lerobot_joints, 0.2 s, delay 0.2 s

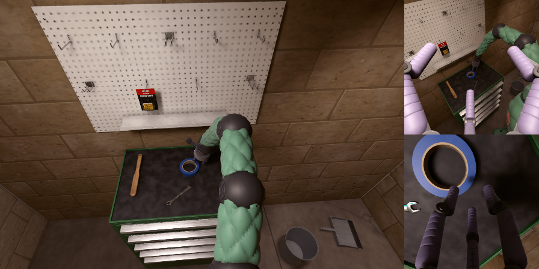R joints 46 40 18 78 -23 13 118, 501 -594 1044, 30 -13 -94, 51 -81 27, 42. L joints 5 -28 12 114 67 81 101, 322 79 1722, 18 -98 -7, -92 -19 34, 102. Torso joints 516. Camera 28 -64 1988, 45 -53 -72, -76 -65 0
{"right_j1.pos": 46.1, "right_j2.pos": 40.1, "right_j3.pos": 17.8, "right_j4.pos": 77.9, "right_j5.pos": -22.8, "right_j6.pos": 13.0, "right_j7.pos": 117.7, "right_grip.pos": 41, "left_j1.pos": 5.4, "left_j2.pos": -28.0, "left_j3.pos": 12.3, "left_j4.pos": 114.0, "left_j5.pos": 67.1, "left_j6.pos": 81.4, "left_j7.pos": 100.5, "left_grip.pos": 100, "t1.pos": 516.2}

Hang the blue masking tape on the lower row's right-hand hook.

{"right_j1.pos": 46.0, "right_j2.pos": 41.4, "right_j3.pos": 17.7, "right_j4.pos": 76.4, "right_j5.pos": -23.3, "right_j6.pos": 13.6, "right_j7.pos": 117.7, "right_grip.pos": 41, "left_j1.pos": 5.5, "left_j2.pos": -28.0, "left_j3.pos": 12.3, "left_j4.pos": 114.0, "left_j5.pos": 67.1, "left_j6.pos": 81.5, "left_j7.pos": 100.5, "left_grip.pos": 100, "t1.pos": 516.3}
